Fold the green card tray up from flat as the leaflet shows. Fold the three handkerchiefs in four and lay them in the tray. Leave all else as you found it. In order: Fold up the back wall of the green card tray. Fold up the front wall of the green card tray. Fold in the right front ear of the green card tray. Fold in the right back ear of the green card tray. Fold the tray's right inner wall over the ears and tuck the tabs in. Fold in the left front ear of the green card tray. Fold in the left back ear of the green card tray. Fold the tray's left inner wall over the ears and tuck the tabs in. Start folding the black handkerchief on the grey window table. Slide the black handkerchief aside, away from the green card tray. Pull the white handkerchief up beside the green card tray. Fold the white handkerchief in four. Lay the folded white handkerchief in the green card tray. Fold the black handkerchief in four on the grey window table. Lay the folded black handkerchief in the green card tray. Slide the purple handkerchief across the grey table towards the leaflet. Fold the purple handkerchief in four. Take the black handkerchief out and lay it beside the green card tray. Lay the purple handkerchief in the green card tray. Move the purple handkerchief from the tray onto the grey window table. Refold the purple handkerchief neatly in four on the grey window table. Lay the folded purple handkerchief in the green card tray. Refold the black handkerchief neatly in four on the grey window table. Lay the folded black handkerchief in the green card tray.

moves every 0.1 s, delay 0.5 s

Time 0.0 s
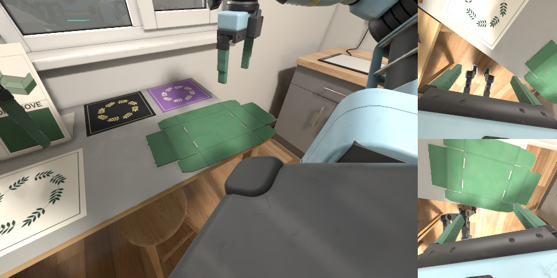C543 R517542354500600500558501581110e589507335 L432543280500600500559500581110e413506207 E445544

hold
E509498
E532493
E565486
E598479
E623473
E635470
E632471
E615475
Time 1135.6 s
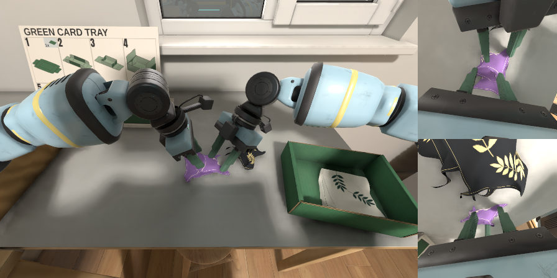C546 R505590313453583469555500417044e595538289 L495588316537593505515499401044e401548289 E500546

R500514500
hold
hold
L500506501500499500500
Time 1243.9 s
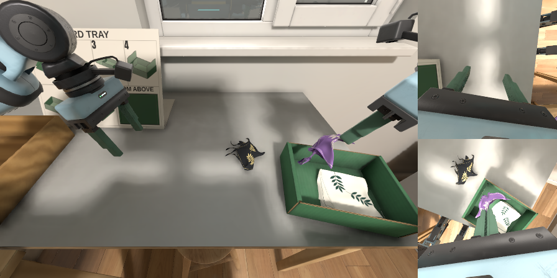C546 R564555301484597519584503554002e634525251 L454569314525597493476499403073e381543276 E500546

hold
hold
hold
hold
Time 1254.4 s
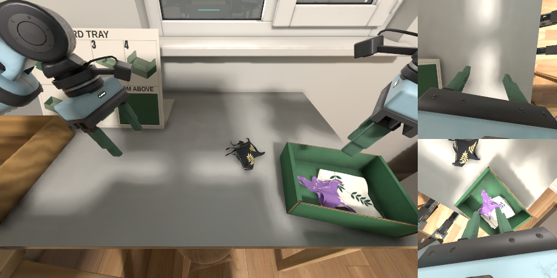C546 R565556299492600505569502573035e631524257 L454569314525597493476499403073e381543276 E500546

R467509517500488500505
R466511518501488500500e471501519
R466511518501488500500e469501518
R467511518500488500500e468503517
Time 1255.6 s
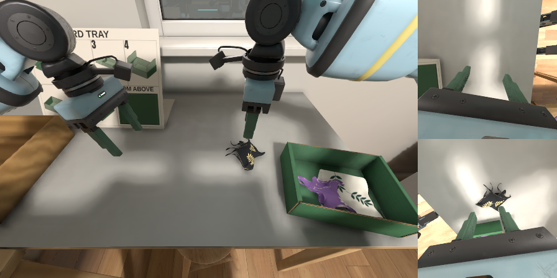C546 R522565321501600498521501598050e590522288 L454569314525597493476499403073e381543276 E500546

R503501500500499501500 L507501502500499501500
R506503500500498502496 L514502504500497501503
R510505501500498503500 L523503507500496502500
R512506501500497504495 L528504509500495502500
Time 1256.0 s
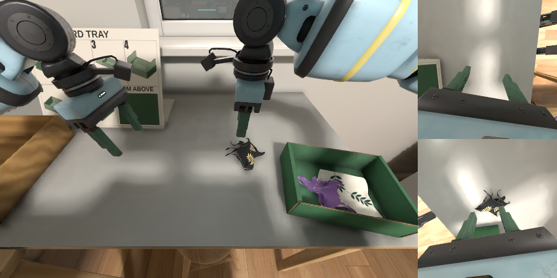C546 R520565322501600499518501598050e587523289 L454569314525597493476499403073e381543276 E500546

R514507501500496504500 L531505509500494502500e523495516
R514507500500496504500 L531505510501493502504
R513506500500496504500 L531504510501494502500
R513507500500496504495 L531505510500494502500
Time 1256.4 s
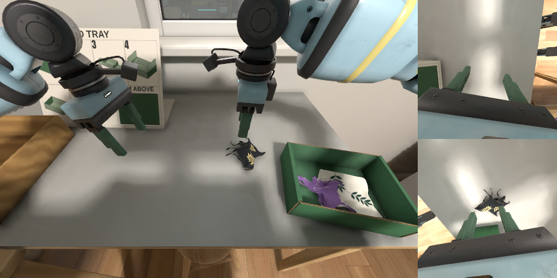C546 R521566322499600499517501599048e589523289 L457569314524597493478499402076e383543278 E500546

R513508501500496504500 L531505510500494502500
R513508501500496504497 L531505509501494502504
R512508500500496504500 L530505508501494502500
R511508500500496503500 L531505508501495502500
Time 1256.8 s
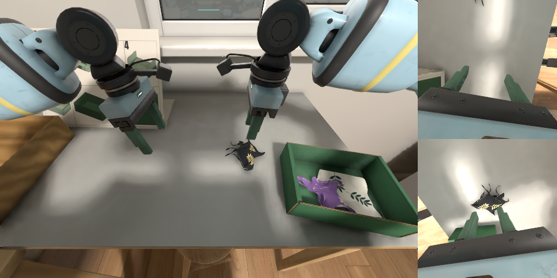C546 R526569323494600499511502599043e596527287 L470571318522598496487499401080e394541285 E500546

R510509501500497503500 L531507507500498502500
R510511501500498503500 L531508506500500502500e531496508
R509511500e510505494 L530508506500500502500
R508512500500500502500e508504495 L530508506501500502500
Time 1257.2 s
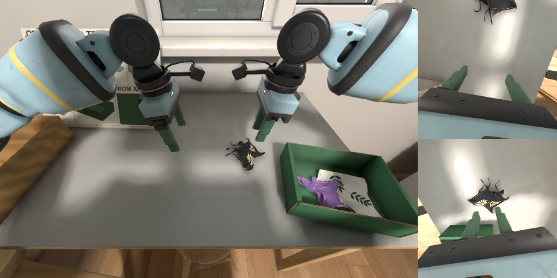C546 R532572323487599498505502600035e603531284 L483573322519598498496499400084e406541291 E500546

R506512500 L529509505501500502500
R506514499500500501500 L527512505500500502500
R505514500500500501500 L525516504500500502500
R503515500 L521519503
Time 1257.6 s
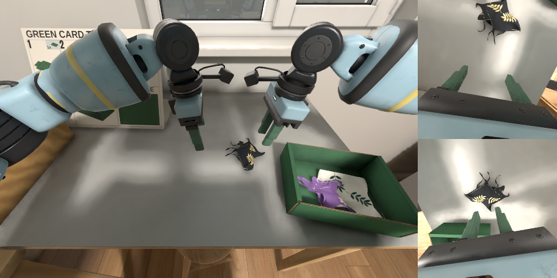C546 R537576323483598498500502600035e609535281 L497576325516599498500499400084e420540295 E500546

R501512500 L515518502501500501500
R500508500 L509515502
R500504500 L504509501
R500502500
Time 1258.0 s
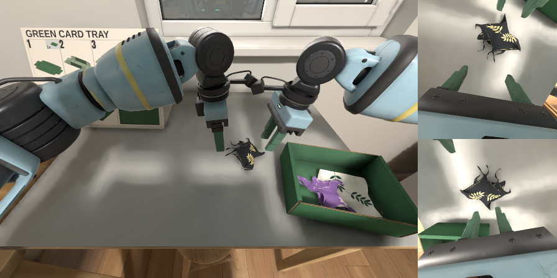C546 R539581323481598498500502600035e612537279 L508579327513599499500499400084e433540296 E500546

hold
hold
R500505500 L500505500
R500510500 L500510500
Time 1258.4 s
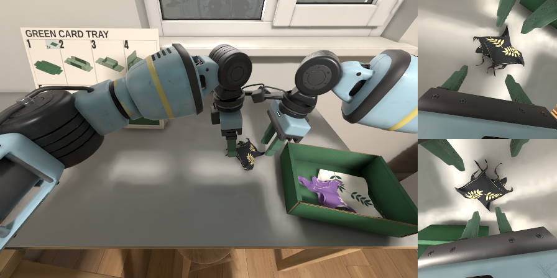C546 R540586323480598498500502600035e613540279 L517588328511599499500499400084e441543296 E500546

R500512500 L500513500
R500511500 L500511500
R500507499 L500506500
L500502500
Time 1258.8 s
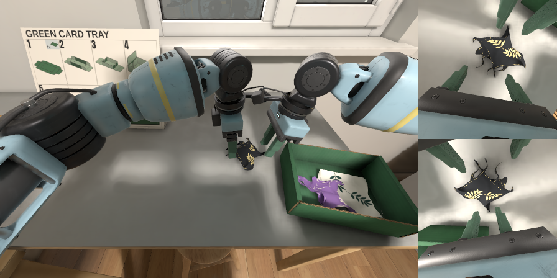C546 R540587323480598498500502600035e613540279 L517588328511599499500499400084e441543296 E500546

R501500500
hold
hold
hold
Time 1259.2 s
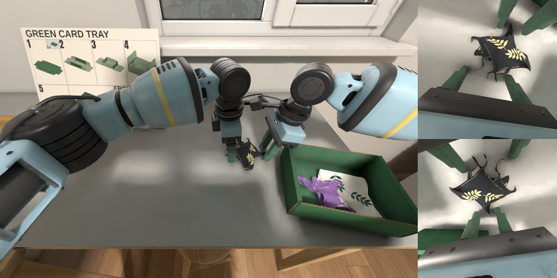C546 R540591323480598498500502600035e613542278 L517593328511599499500499400084e441546296 E500546

hold
R500501500 L500501500
R500502500 L500502500
R500503500 L500503500
hold
R500502500 L500503500499500501500
R500503500500500500493 L500503500499500501492
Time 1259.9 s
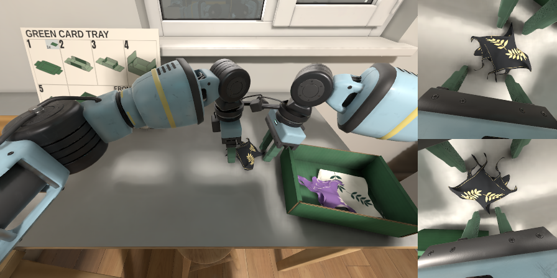C546 R541592323480598498500503600035e613543278 L517594328511599499500499400084e441547296 E500546

hold
R500502500499500500500 L500502499
hold
R500502499499500500494 L500502498499500500489
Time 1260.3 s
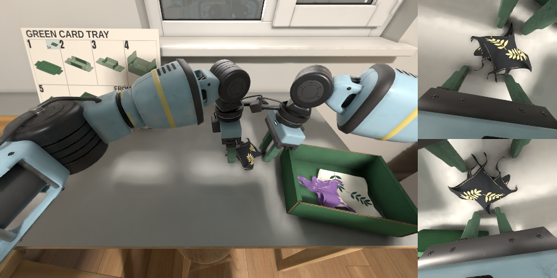C546 R541593323480598498500502600035e613543278 L517594328511599500500500400084e441547296 E500546

hold
L500502498
hold
R500502499499500500493 L500502498499500500490
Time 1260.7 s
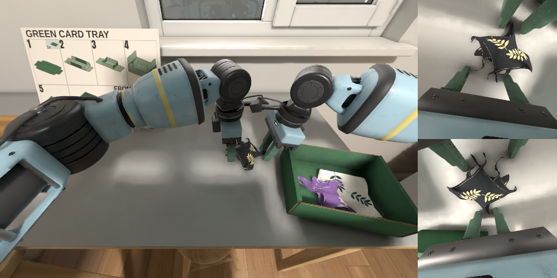C546 R541593323480598498501502600028e613543278 L517594328510599500500500400077e441547296 E500546

hold
L500502498499500500497
L500502498
R499502498499500500494 L500502498499500500490
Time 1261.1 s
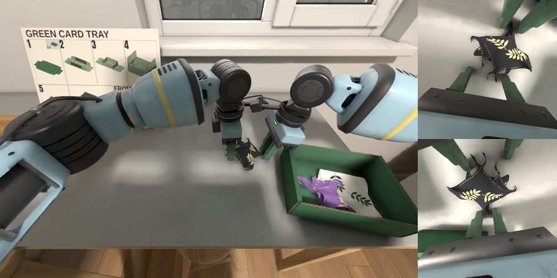C546 R541593323480598498501502600023e613543278 L517594328510599500500500400066e441547296 E500546

L500502498499500500490
R499502498499500500497 L500502498
R500502499500500500495 L500502498
L500502498499500500490
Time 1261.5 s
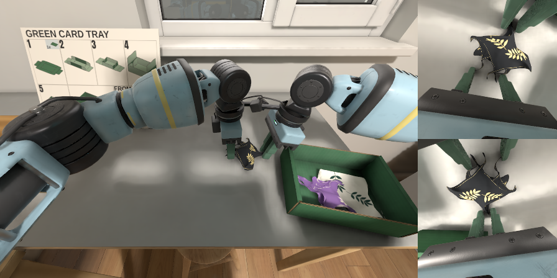C546 R541593324480598498501502600016e613543278 L517594328511599500500500400054e441547296 E500546

R500502499499500500505 L500502498
L500502498
hold
R500502500500500500495 L500502499499500500490
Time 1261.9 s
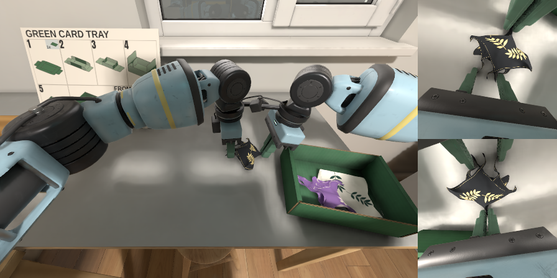C546 R540593323480598498501502600003e613543278 L517594328511599500500500400045e441547296 E500546

L500502498499500500490
hold
hold
R500501500 L500502499499500500493
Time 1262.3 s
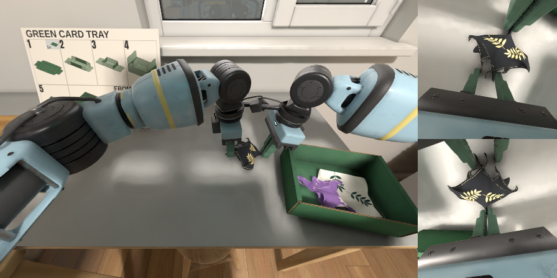C546 R540593323480598498501503600005e613543278 L517594328511599500500500400035e441547296 E500546

hold
R500502500 L500502498
hold
L500502499500500500493
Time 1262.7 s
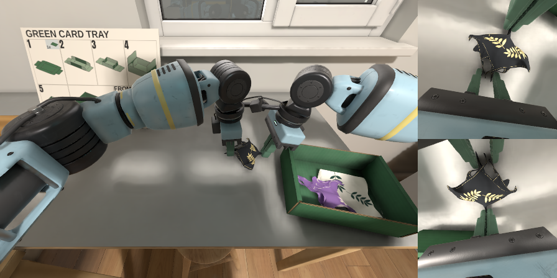C546 R540593323480598498501502600002e613543278 L517594327511599500500500400025e441547296 E500546

L500502499
hold
L500502499499500500500
L500502499499500500497
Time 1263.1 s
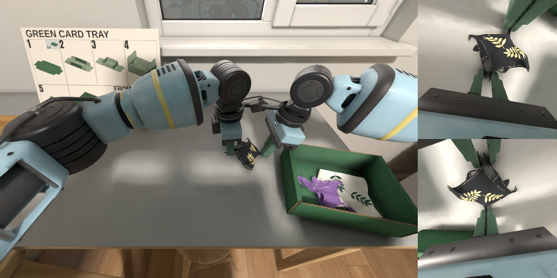C546 R540593323480598498501502600002e613543278 L517594327511599499500499400019e441547296 E500546

R500501500
hold
R500502500
L500501499500500500497
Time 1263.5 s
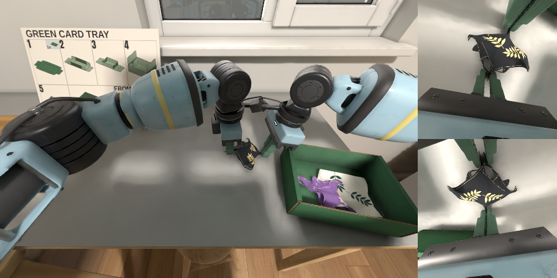C546 R540593323480598498501502600002e613543278 L517594327511599500500500400012e440547296 E500546

hold
L500502499499500500505
hold
L500502500500500500495
hold
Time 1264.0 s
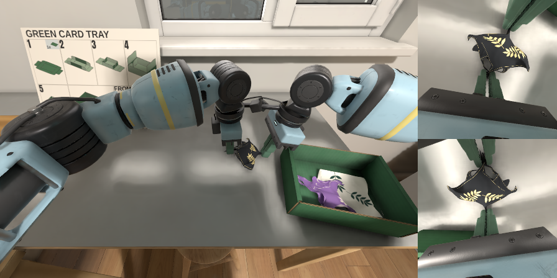C546 R540593323480598498501502600002e613543278 L517594327511599500500500400002e440547296 E500546

hold
hold
R500501500
hold
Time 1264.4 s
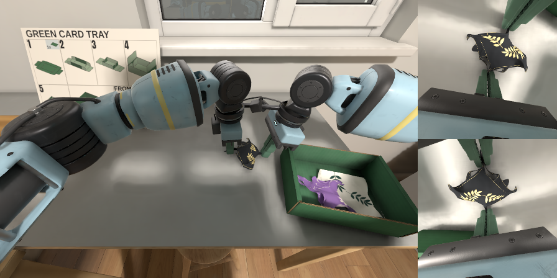C546 R540593323480598498501502600002e613543278 L517594326511599499500499400004e440547296 E500546

R500502500 L500501499
hold
hold
L500502500
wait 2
R497499499 L497500499
R494497499 L493498498
R488496497 L487497496
R484497495 L483497494
R482499494 L480499494
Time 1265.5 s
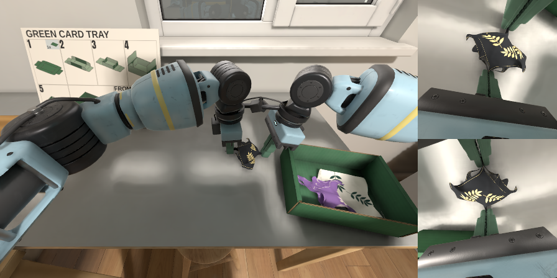C546 R540593323480598498501502600002e613543278 L517594326511599500500500400002e440547296 E500546

R482499494 L480500493499500500500
R482500493 L481500493
R482500493 L481500492
R482500492 L481500492
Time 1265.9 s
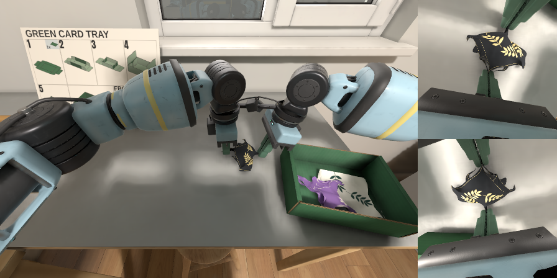C546 R537592322480598498501503600002e612543279 L513593325511599500500500400002e437547296 E500546

R482500492e490497506 L480500492
R482500492e489496506 L481500492
R483500492 L481500491
R483500491 L481500491
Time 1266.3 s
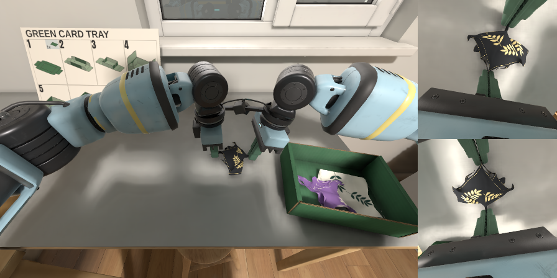C546 R529592319480598498501503600002e607543282 L504593322511599499500499400002e428548296 E500546

R483501491 L481500491
R483500491 L481500491e480498494
R484500491 L482500491
R487500493 L486500493
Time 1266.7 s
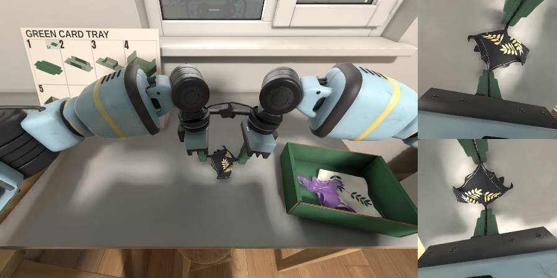C546 R522591316480598498501503600002e603542285 L497593319511599499500499400002e418549294 E500546

R490500495 L490500495
R495500497 L494500498
hold
hold
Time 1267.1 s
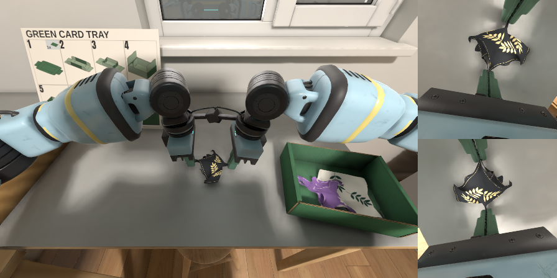C546 R515592313480598497501503600002e598542288 L488593315511599499500499400002e410549292 E500546

hold
hold
L500501500500500500510
hold
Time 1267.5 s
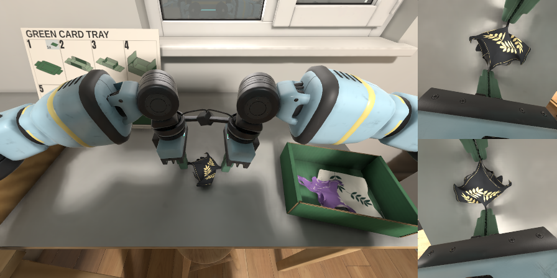C546 R510592310480598498501503600002e595542289 L484593313511599499500499400002e405549290 E500546

R500500500
hold
L500498500
L500495500
L500491500
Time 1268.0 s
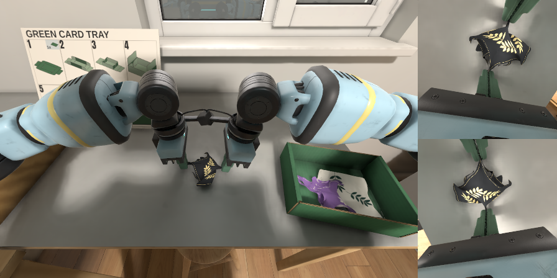C546 R511592310480598497501503600002e595542289 L484593313511599499500499400004e405549290 E500546

L501490499500500500503
L502489497
L504489494
L508492490
